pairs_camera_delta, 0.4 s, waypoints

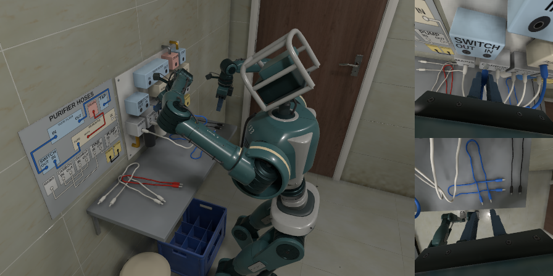R 59 -152 1505, -17 79 58, 22 -55 81, 28. L -212 -130 1323, -57 48 66, 44 -50 74, 13. Base. Camera 1763, 1 -83 -56

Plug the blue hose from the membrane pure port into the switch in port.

R: position x=-1 y=-1 z=-1 rotation rx=+0.0 ry=+0.0 rz=+0.3 grip=-1 | L: position x=-11 y=-4 z=+4 rotation rx=+0.0 ry=-3.2 rz=-2.2 grip=-13 | base forward=+0 left=+0 turn_left=+0.0
